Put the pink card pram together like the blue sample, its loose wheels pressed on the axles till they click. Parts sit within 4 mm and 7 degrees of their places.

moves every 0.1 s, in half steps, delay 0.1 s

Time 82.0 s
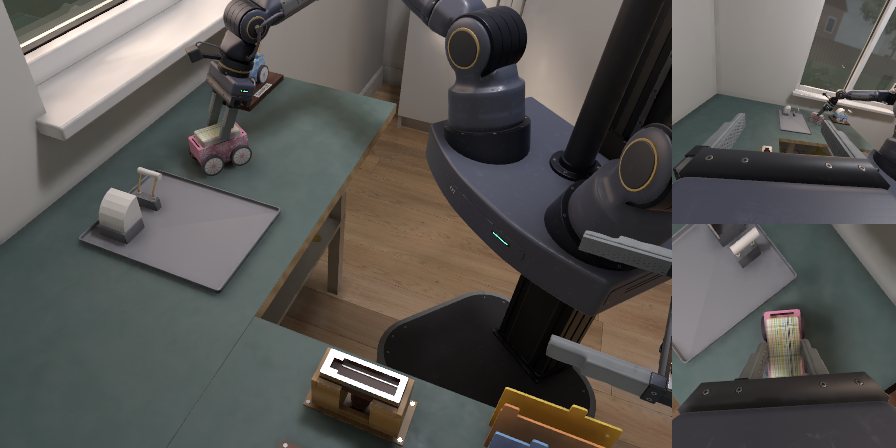C544 R438662487468592478445501583047e518586544 L547591324413507549548485586110e621533346

hold
R502500501
hold
hold
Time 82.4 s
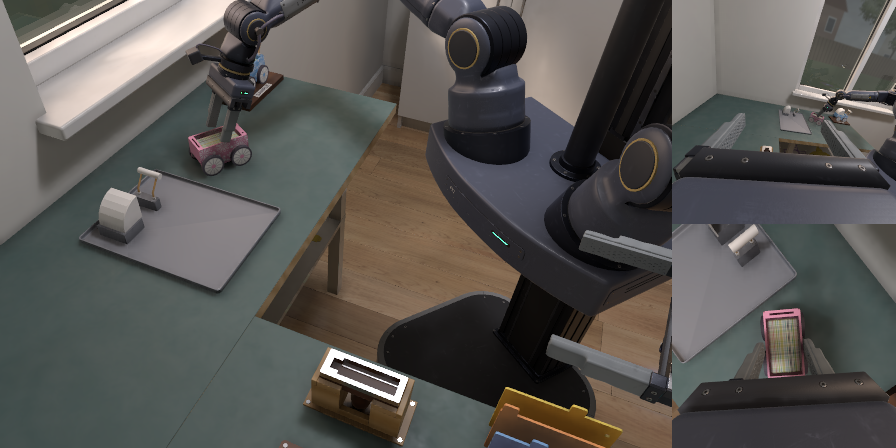C544 R438663487468592478445501583056e518587544 L547591324413507549548485586110e621533346

hold
R502490501
R502480501
R502466501
R499456498
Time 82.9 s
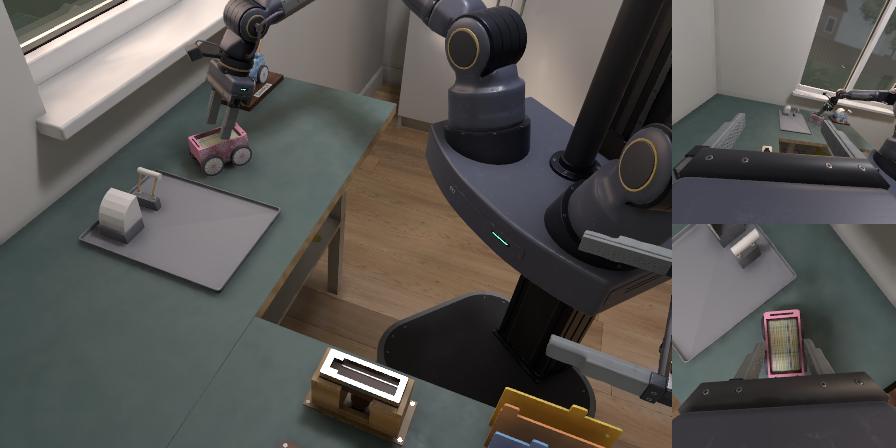C544 R438661488468592479445500583056e518586544 L547591324413507549548485586110e621533346

R488452484499492502500
R476458466499484502500
R459472447497474503500
R446484431495466505500
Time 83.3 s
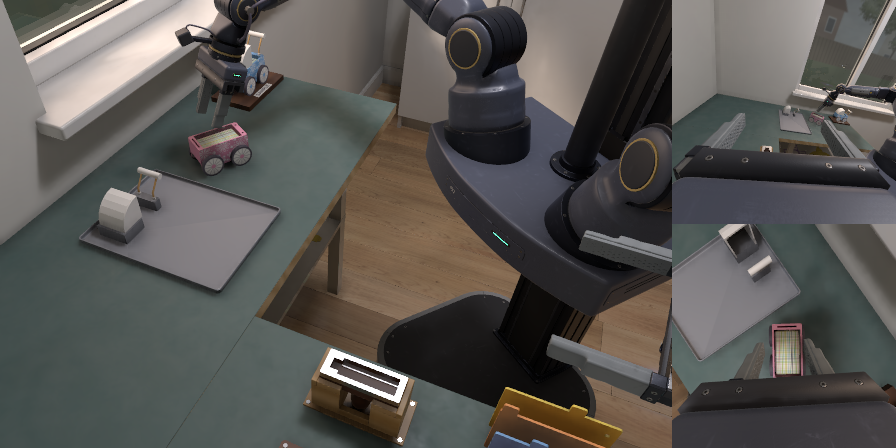C544 R434652483469592476439500579056e516583542 L547591324413507549548485586110e621533346

R438494423495462505500
R437500420495460505500
R437506420495460505500
R440512423495462505500
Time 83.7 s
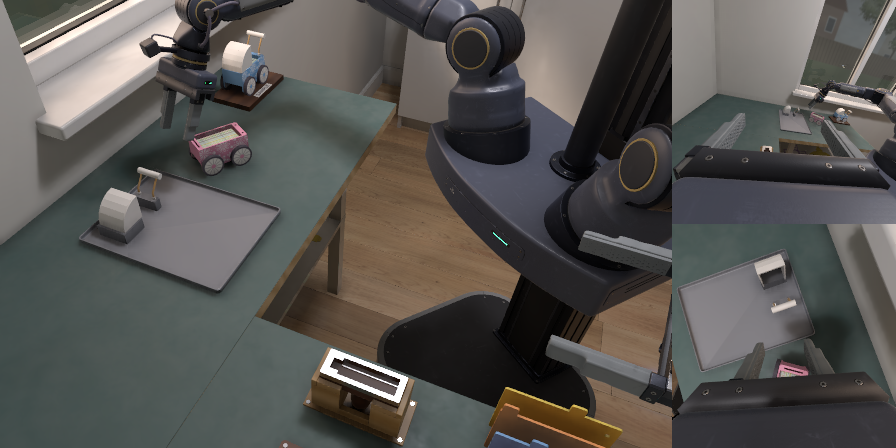C544 R421651467475590464419501559056e503592532 L547591324413507549548485586110e621533346

R450520434495468505500
R462526450496476505500
R479522471497486503500
R491514487499494502500
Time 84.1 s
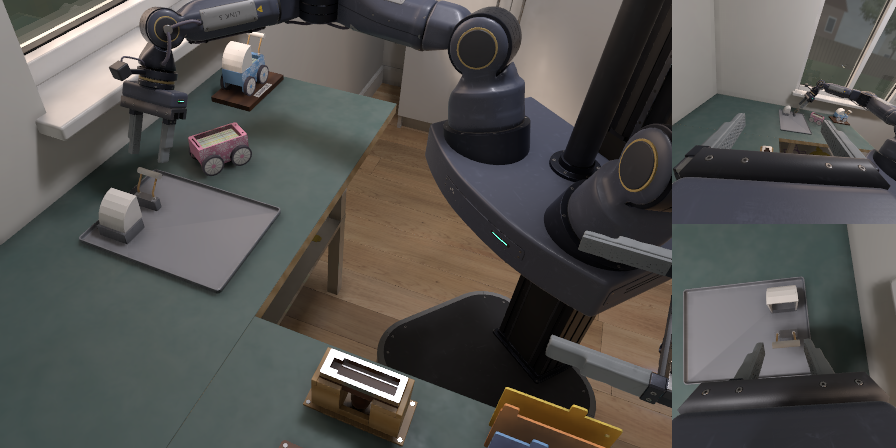C544 R411656454482588457408500540056e492602518 L547591324413507549548485586110e621533346

R498506499
hold
hold
hold
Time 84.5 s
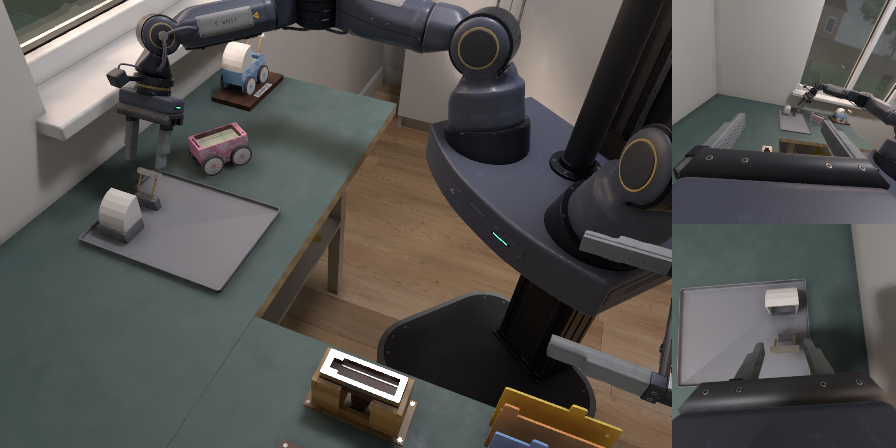C544 R410658454482588456408500539056e490603516 L547591324413507549548485586110e621533346

hold
R502506501
R502516501500502500500
R502530499500504500500
R502536499
R502532501
